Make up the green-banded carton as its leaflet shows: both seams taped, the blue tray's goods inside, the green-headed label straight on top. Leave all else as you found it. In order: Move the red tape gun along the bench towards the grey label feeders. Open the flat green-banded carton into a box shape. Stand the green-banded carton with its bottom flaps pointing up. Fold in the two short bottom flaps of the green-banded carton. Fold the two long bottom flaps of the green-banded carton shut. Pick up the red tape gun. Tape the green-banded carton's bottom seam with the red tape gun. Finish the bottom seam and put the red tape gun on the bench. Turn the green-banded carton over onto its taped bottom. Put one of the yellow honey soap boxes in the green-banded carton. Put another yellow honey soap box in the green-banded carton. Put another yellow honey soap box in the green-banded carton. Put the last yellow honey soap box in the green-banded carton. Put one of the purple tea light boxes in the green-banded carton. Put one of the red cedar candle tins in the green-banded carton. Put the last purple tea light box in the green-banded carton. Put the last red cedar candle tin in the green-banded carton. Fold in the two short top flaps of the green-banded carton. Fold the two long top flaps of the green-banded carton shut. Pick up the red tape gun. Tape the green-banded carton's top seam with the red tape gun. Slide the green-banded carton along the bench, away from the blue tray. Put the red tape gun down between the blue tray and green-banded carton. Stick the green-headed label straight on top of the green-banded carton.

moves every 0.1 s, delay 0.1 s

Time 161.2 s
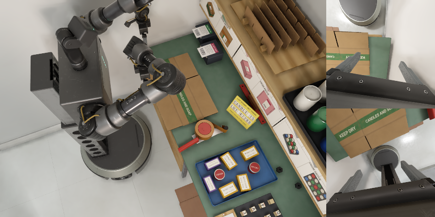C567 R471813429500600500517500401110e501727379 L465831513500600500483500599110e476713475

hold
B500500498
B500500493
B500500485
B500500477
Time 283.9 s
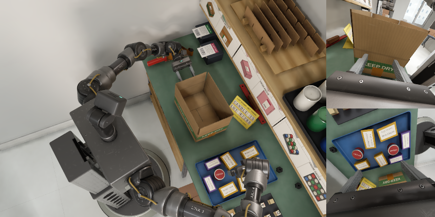C567 R584834315494598520404500473110e561749248 L530850446536524410407500462070e457813470

R499500500
hold
hold
hold
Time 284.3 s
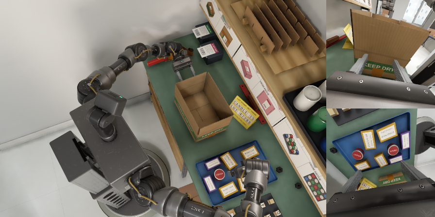C567 R584834314494598520404500473110e561749247 L530850446536524410407500463070e457813470

R498518511500495500463e509514509
R497536522500490500500e518531520
R496550529500487500500e522540529
R497550530500487500500e519536532
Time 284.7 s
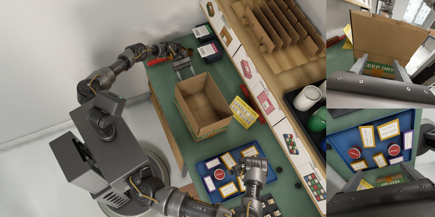C567 R583845321492598519407500463090e566757254 L530850446536524410407500462070e457813470

R496550530500487500500
R495546528500487500500
R496531519
R499514509501496499500
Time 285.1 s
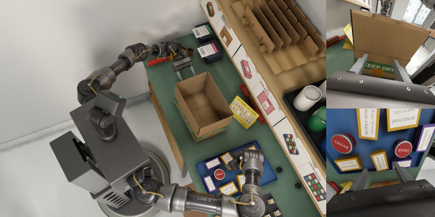C567 R582863331489598517414499449073e572767266 L530850446536524410407500463070e457813470

R500502502
hold
hold
hold
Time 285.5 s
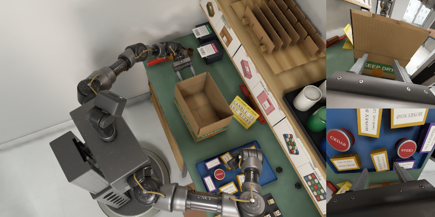C567 R582863331490598518414500448073e572767266 L530850446536524410407500463070e457813470

hold
hold
R500514499
R501529500
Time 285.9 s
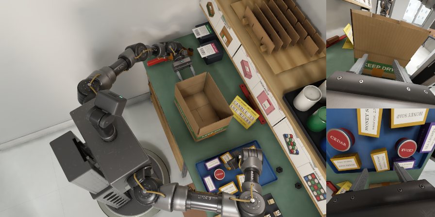C567 R582865331489598518414500448073e572768266 L530850446536524410407500463070e457813470

R501539500
R501536501
R500530500500500500500
R500524500
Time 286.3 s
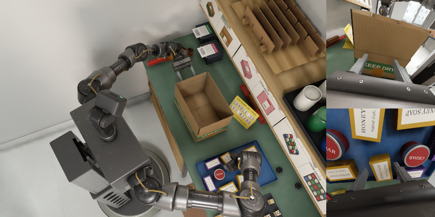C567 R583877332489598518414500448073e573776269 L530850446536524410407500463070e457813470

R500515500
hold
R500501500
R499499500500500500460
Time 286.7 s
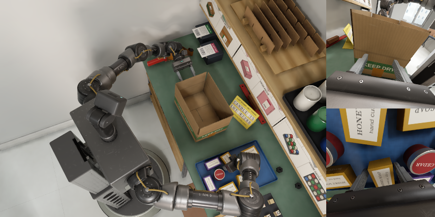C567 R583881332489598518414500448073e573779270 L530850446536524410407500463070e457813470

R499500500500500500460
R500500500500500500460
R500501500500500500460
R500500500500500500490
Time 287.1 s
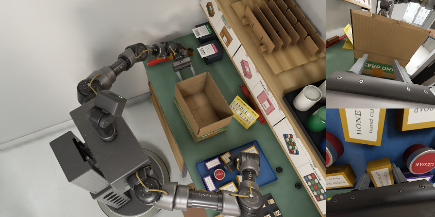C567 R582881332489598518414500448055e573779270 L530850446536524410407500463070e457813470

R500500500500500500490
R500500500500500500490
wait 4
R499480501
R497459504501501501500e498474491
R494441511504502502500e496466489
R488439517505503503500
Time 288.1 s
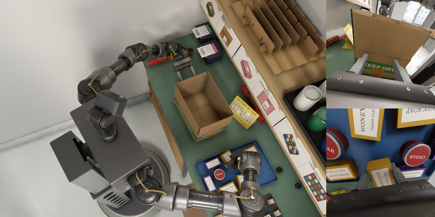C567 R581866334488597521413500450055e572772268 L530850446536524410407500463070e457812469

R483437525507503504500
R480436531509504506500
R478435534510505507500
R476437536510505506500
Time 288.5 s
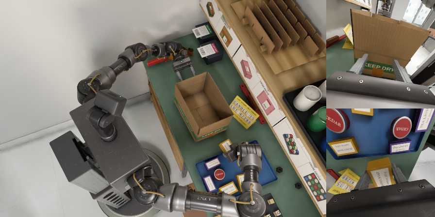C567 R575845344484594531411500454055e570762265 L530850446536524410407500463070e457813469

R475442539509505505500e495477508
R474450544507504504500
R473463550503503502500
R472475555500502501500
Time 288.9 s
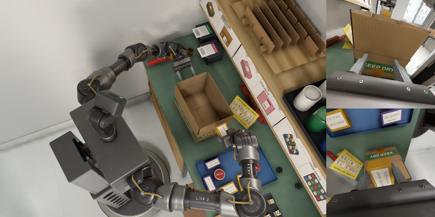C567 R566826360482590540409500459055e569754271 L530850446536524410407500463070e457813470

R470485559498502499500
R470489561497502498500
R470491562496501498500e486484572
R470492562495501498500e480484573
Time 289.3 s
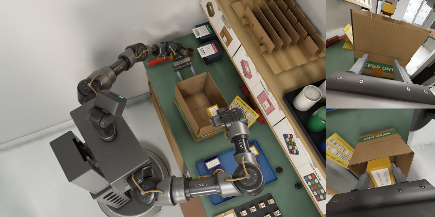C567 R556821383484592536408499461055e568748296 L530850446536524410407500463070e457813470

R471497560495501497500e476489572
R471504557495501497500e472495571
R474519553493501496500
R476532548492501496500
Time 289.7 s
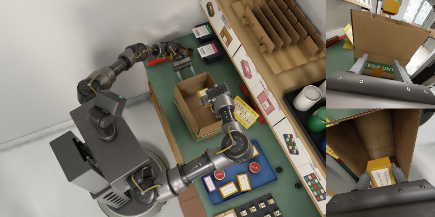C567 R546823405487595529407499462054e558746324 L530850446536524410407500463070e457813470

R480545540492501496500
R484552532493500496500
R491560519
R496566509
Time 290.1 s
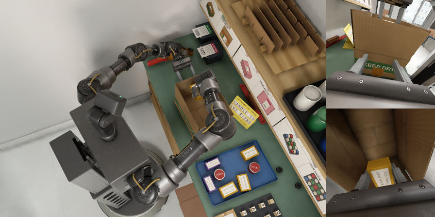C567 R540842419491598519407499463054e548756345 L530850446536524410407500463070e457813470

R501569501
R502569498
R502565498
R501558498
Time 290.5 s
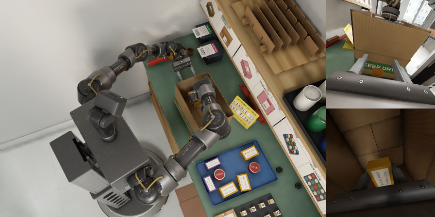C567 R540867419491598519407499463054e549774349 L530850446536524410407500463070e457813470

R501543499500500499500
R501530498500500499516
R501514499
R500506498
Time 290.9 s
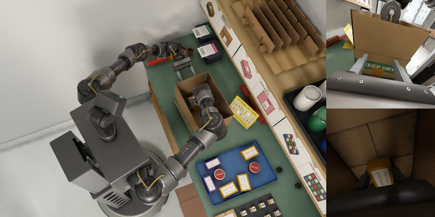C567 R540880419492598519407500463054e548783351 L530850446536524410407500463070e457813470

R500502499
hold
R500500500
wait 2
R500472500
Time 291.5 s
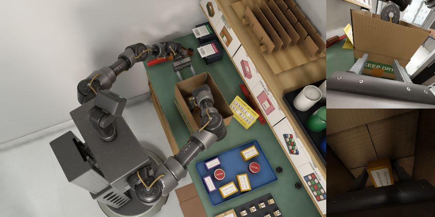C567 R540880419492598519407500463070e548783351 L530850446536524410407500463070e457813470

R500445500
R501423501
R500424498
R501425498500500501500
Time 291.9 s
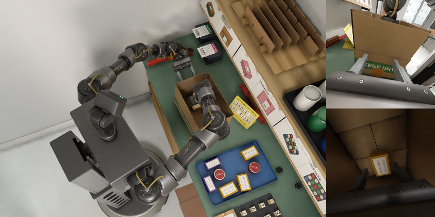C567 R540857419493598520407500463070e549767347 L530850446536524410407500463070e457813470

R503428494501500501500
R508435483503500502500
R514443470505500503500e523463453
R522454456507500504500e533472437
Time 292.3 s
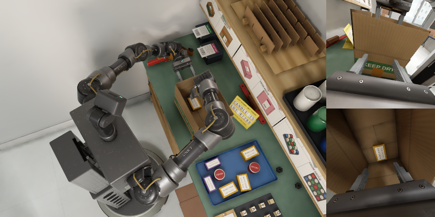C567 R541835416492597522407500463070e553751337 L530850446536523410407500463070e457813470

R527463446509500505500e536480425
R530476440508500504500e536493419
R530486437507500504500e531502418
R531496435506500503500e525508419
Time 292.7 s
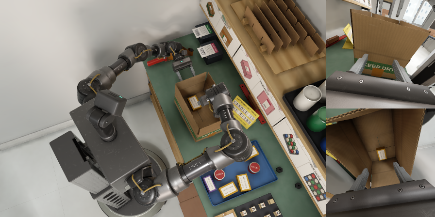C567 R551822395487594533407500463070e565746307 L530850446536524410407500463070e457813470

R532501434506500503500
R533505435505500503500
R535508438503500502532
R537516445
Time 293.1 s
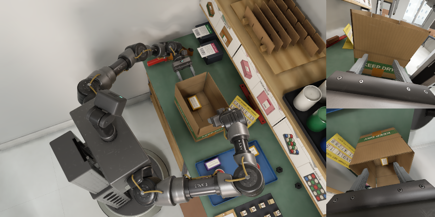C567 R563823368484590540407500463070e569751278 L530850446536524410407500463070e457813470

R540524454498499500500
R544535464495499498500e502513484
R548542473492498497500
R550549479491498496500
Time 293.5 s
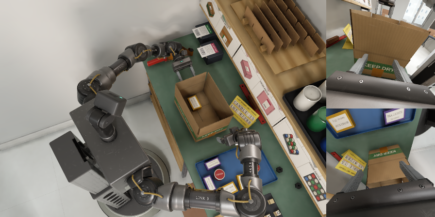C567 R577832353485592537407500462103e570757269 L530850446536524410407500463070e457813469

R552553483489498495500
R551553486489499495500
R550549490490499495500
R548542496493499496500
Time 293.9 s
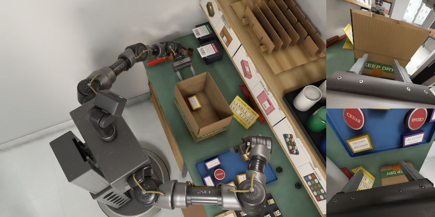C567 R598854346488597523409498460102e573764281 L530850446536524410407500462070e457813469

R544533503496499496500
R530520505498500497500
hold
hold
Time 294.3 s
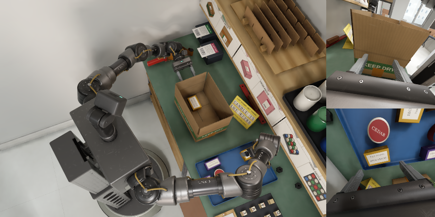C567 R610863346491598519409499459102e574770292 L530850446536524410407500463070e457813469

hold
hold
hold
hold
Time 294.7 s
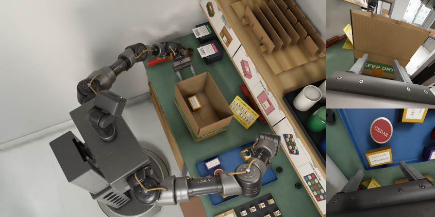C567 R610863346491598519409500459102e574770292 L530850446536524410407500463070e457813469

hold
R500515500
R500530500
R500540500
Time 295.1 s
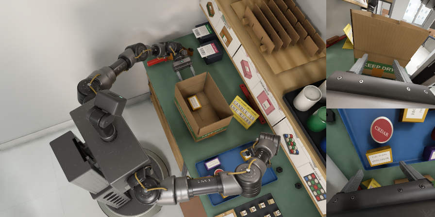C567 R610865346492598519409500459102e574774293 L530850446536524410407500463070e457813469

R501536501500501500500
R500531500
R499524500
R499514500
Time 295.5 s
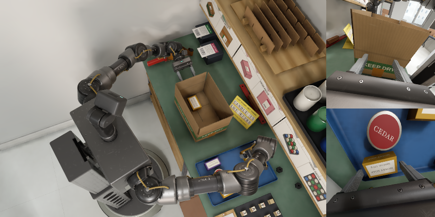C567 R610879346491598519408500460102e574782295 L530850446536524410407500463070e457813470

R500506500
hold
R500500500500500500460
R500500500500500500460
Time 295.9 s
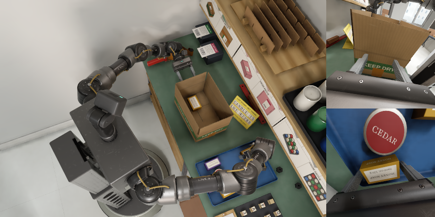C567 R610881346491598519408500460102e574783296 L530850446536524410407500463070e457813469

R500500500500500500460
R500500500500500500460
R500500500500500500460
R500500500500500500490
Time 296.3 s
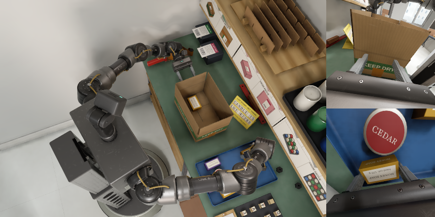C567 R610881347491598519408500460085e574783296 L530850446536524410407500463070e457813469

R500500500500500500490
R500500500500500500490
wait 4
R500480500
R498462499
R486453497501500500500
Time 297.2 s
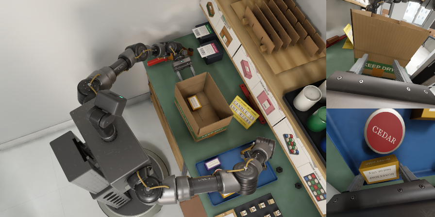C567 R610875347492598519408500460085e574779294 L530850446536524410407500463070e457813470

R470457495501500501500
R460452504505500503500
R458444516508501504500e497469470
R457437526511501505500e495469475
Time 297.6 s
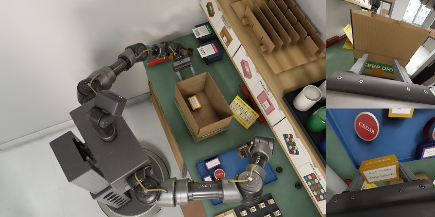C567 R598857348490596524408500461085e573767282 L530850446536524410407500463070e457813470

R457436529511501506500
R457437530511500506500
R457440532510500505500
R457450536507500504500
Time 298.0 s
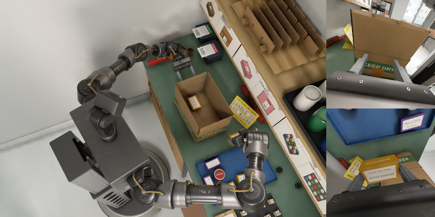C567 R582834360485591538408501461085e571758276 L530850446536524410407500463070e457813470

R456460543503501502500
R455472550499501500500
R455482554496500499500
R456489555494500498500e486481566
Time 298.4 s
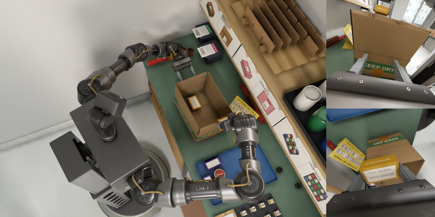C567 R566822377484591538407500462085e570751289 L530850446536524410407500463070e457813470

R457494555493500497500e481482570
R460506550492501496500e477489570
R464522544492500496500
R470540536491500496500
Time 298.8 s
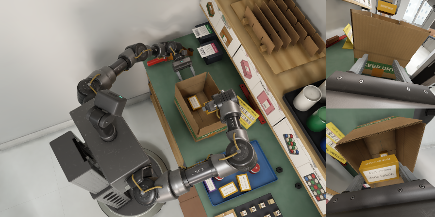C567 R550826399488596527407499463085e562747316 L530850446536524410407500463070e457813469

R477553529491500496500
R485564518493500496500
R492570509
R498572502
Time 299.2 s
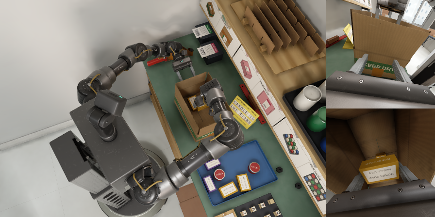C567 R545850406492598518407500462085e557759334 L530850446536524410407500463070e457813470

R500572499
R501569498
R501561499
R500548499
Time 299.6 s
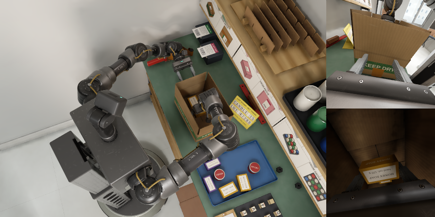C567 R545873406492598519407499463085e558777338 L530850446536524410407500463070e457813470

R501532499500500500516
R501515498
R500506499
R500501499
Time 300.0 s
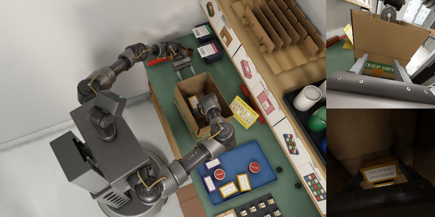C567 R545881406492598519407499462101e557783339 L530850446536524410407500463070e457813470

hold
hold
hold
R500472500
R500444500e503458494
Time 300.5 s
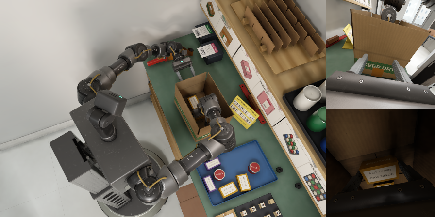C567 R545879406492598518407499463101e558782339 L530850446536524410407500463070e457813470

R501424501e503444490
R500424499e500446489
R501424499500500500500e498449487
R503427496501500501500e498451483
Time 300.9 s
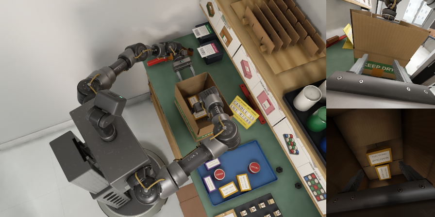C567 R545854406492598519407500463101e558762335 L530850446536524410407500463070e457813470

R510431488504500502500e506457469
R517439477506500503500
R528450465509500504500
R535463456510500505500
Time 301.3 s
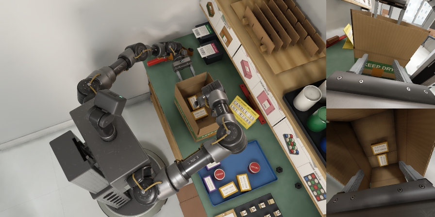C567 R549829401490596525407500463101e562748319 L530850446536524410407500463070e457813470

R541478449510500505500
R543490446508500504500
R543501444506500503500
R542507443505501503470
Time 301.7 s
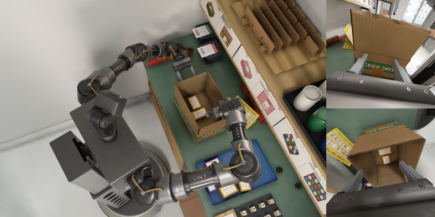C567 R564822381486592537407500463101e569750290 L530850446536524410407500463070e457813470

R540515442503502502500e506516441
R537522443500503501500e502514449
R532531443497504500500e500514458
R528538443494506498500
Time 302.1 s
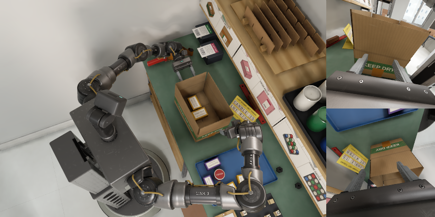C567 R578828359485590540406500465074e570756270 L530850446536524410407500463070e457813469

R526543442492507497500
R525546443491507497500
R525547442491507497500
R524547443490507497500
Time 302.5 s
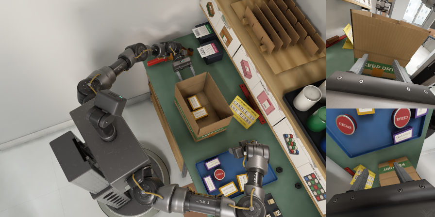C567 R588846334491595531403499475071e569764258 L530850446536524410407500463070e457813469

R524546443490507497500
R522544446491507497500e497514483
R515530463494505498500e498509490
hold
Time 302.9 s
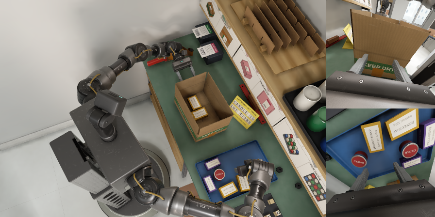C567 R595861316495598522402499482071e568769252 L530850446536524410407500463070e457813470

R501501498
hold
hold
hold
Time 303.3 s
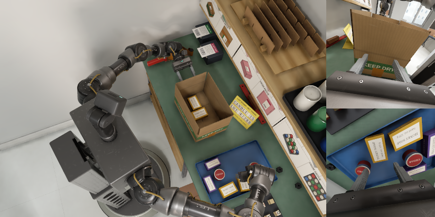C567 R596863314496598520401499483071e568770252 L530850446536524410407500463070e457813470

R501515500
R501529500
R501538500500501499500
R501536500
